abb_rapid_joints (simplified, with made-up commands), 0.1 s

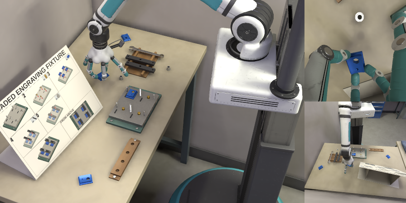R joints 13 59 88 0 32 -93, 627 -132 66, 1 0 -100, 18 98 0, 39, tips 0 -28 146, 97 -31 142, 16 21 146, -16 22 146, -93 -30 143. Torso joints 874. Base. Camera 157 1304 1364, 12 -70 -70, -98 -18 1
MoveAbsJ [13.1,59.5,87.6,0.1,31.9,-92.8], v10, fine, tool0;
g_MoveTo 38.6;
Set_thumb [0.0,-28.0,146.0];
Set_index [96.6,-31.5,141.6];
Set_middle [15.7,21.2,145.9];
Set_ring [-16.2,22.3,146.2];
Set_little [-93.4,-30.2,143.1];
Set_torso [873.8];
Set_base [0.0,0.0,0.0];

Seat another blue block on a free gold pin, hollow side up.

MoveAbsJ [9.9,53.1,99.4,0.6,27.3,-95.0], v500, fine, tool0;
g_MoveTo 23.6;
Set_thumb [0.0,-23.6,144.2];
Set_index [93.9,-30.6,143.1];
Set_middle [13.3,18.7,144.3];
Set_ring [-12.8,18.3,144.3];
Set_little [-93.5,-30.1,143.1];
Set_base [-0.1,0.2,0.0];
